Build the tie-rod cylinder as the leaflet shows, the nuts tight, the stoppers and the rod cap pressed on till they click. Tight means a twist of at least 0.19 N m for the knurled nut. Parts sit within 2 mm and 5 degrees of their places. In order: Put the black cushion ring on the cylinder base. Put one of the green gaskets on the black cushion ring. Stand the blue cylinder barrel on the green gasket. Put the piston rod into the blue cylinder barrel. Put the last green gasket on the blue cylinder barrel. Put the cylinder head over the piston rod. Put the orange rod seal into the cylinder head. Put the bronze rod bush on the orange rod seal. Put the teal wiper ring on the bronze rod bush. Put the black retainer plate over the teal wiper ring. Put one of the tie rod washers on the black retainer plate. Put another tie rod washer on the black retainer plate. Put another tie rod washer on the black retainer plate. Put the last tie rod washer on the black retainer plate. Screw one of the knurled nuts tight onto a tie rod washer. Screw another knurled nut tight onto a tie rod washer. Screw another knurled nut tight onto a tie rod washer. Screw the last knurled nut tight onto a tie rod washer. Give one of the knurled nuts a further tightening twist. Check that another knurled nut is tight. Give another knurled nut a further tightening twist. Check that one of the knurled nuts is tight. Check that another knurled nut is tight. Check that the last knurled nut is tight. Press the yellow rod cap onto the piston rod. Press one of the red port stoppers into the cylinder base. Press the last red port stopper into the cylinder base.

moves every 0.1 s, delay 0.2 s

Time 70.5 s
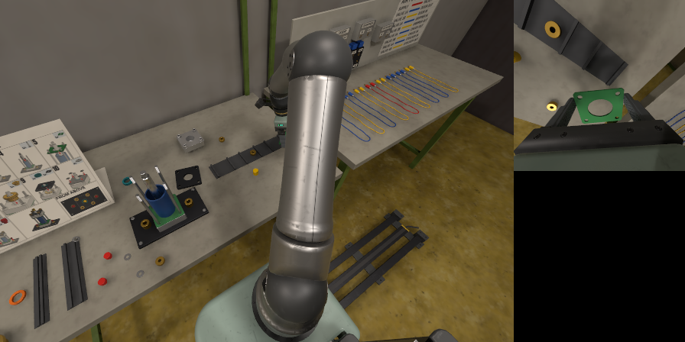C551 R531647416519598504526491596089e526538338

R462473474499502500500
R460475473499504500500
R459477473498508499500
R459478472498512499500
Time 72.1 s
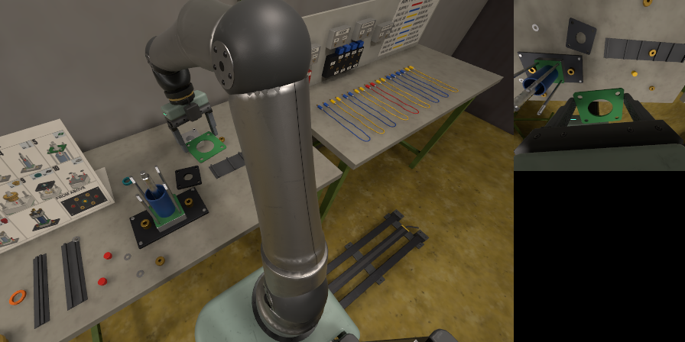C551 R460608368517597483577497564089e503522310

R457490470499505500500
R458492469
R462497472
R470504476
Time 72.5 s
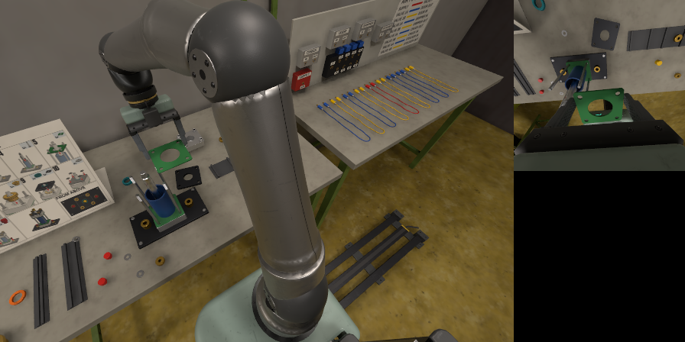C551 R441603355514597478585499553089e497523309

R483514485e494503504
R495522494
R500521500
R500517500
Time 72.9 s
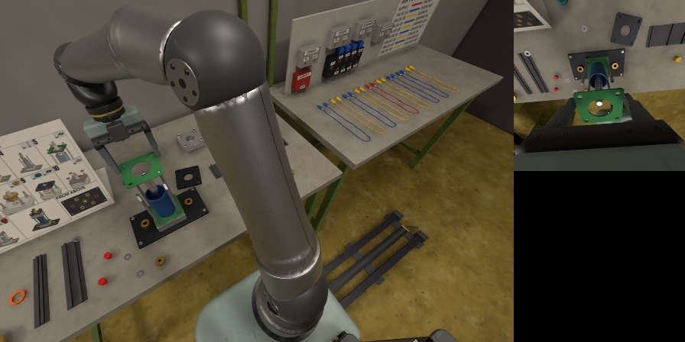C551 R428605345515597478585499553089e492524309

R500509500
hold
hold
R500500500
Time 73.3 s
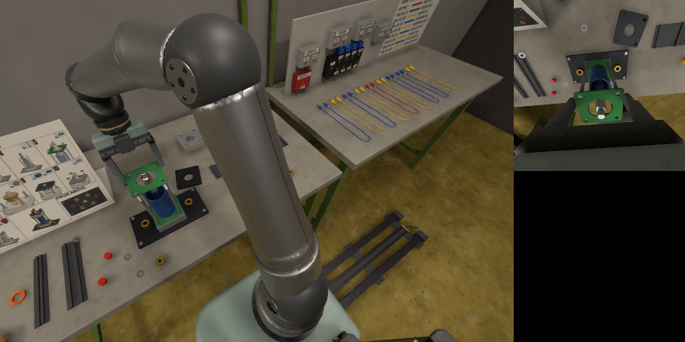C551 R427612344514596478585500553089e491525311

hold
hold
R500502500
R499505501
R499507501
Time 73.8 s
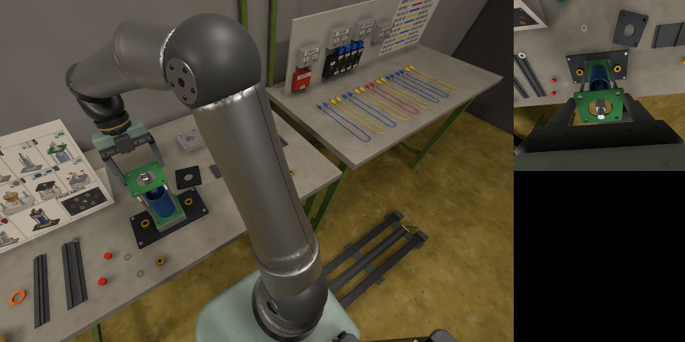C551 R427612344514597478585500553089e491525311

R500509500
R501515500
R500522500
R500526500
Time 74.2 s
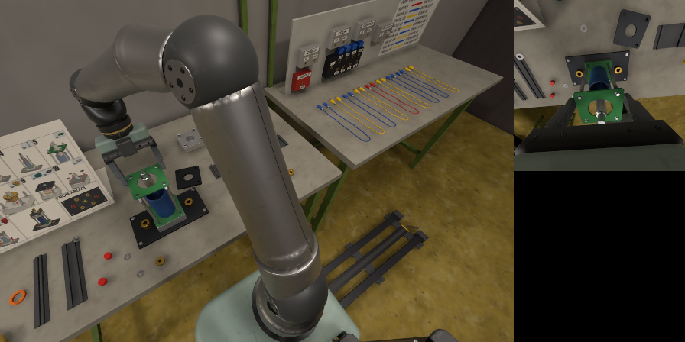C551 R427616344514597478585499553089e490526312

R500526500
R500520500
R500512500
R500506500
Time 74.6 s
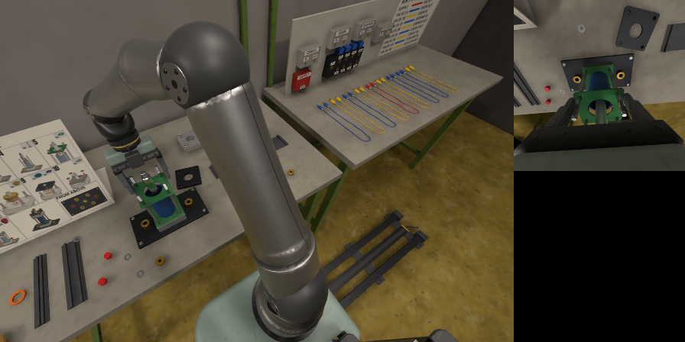C551 R427627344514596478585500553089e488528315

R500503500
hold
hold
R500502500500500500514
R500502500500500500508
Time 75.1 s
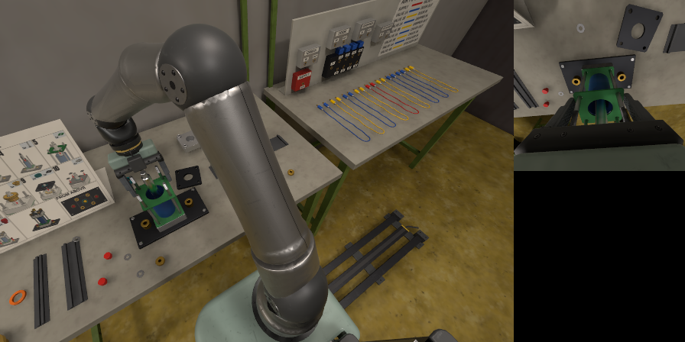C551 R427629344514597478585499553089e487529316

hold
hold
hold
hold
R499493502
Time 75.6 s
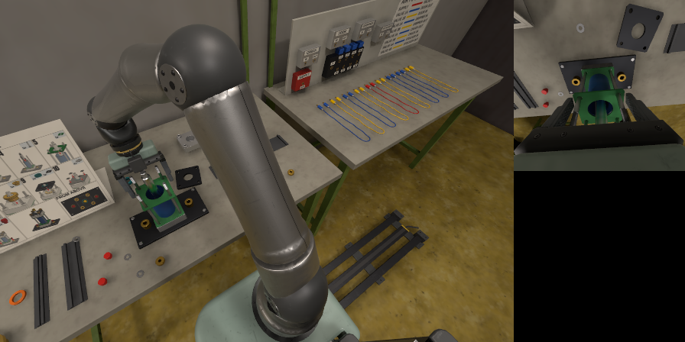C551 R427630344515596478585499553097e487529316

R496487505501500501500
R488484516502500502500
R480485528504500503500
R476492541508500505500
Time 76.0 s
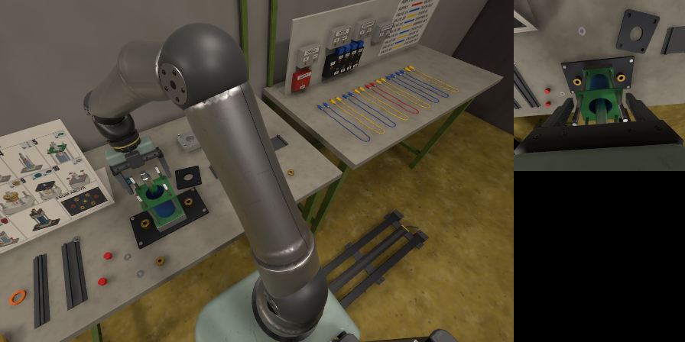C551 R426626346513597479585500553097e487529315

R476498548511499507507
R480504552512499508500
R486509554513500508500
R494512555513500508500
